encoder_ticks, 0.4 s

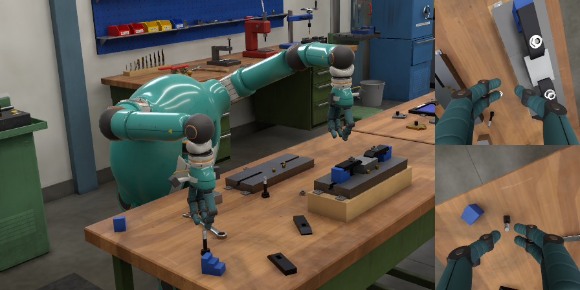R joints 113 75 -80 60 100 -94 -150, 610 -432 93, -1 0 -100, -94 33 1, 22, tips 0 -20 145, 12 19 147, -12 19 147. L joints 139 43 -103 51 -59 93 8, 639 135 186, 0 0 -100, 91 -42 0, 22, tips 0 20 145, 12 -19 147, -12 -19 147. Torso joints 383. Base. Camera 1550 -1306 665, -68 68 -28, 71 70 -5
3337,2903,1133,2729,3190,978,338,22,0,-20,145,12,19,147,-12,19,147,3632,2542,880,2626,1374,3112,2145,22,0,20,145,12,-19,147,-12,-19,147,383,0,0,2048

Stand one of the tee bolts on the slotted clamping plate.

3298,2895,1137,2743,3185,1016,349,22,0,-21,145,12,19,146,-12,19,146,3632,2542,880,2627,1374,3112,2145,22,0,21,145,12,-19,147,-12,-19,147,383,0,0,2048
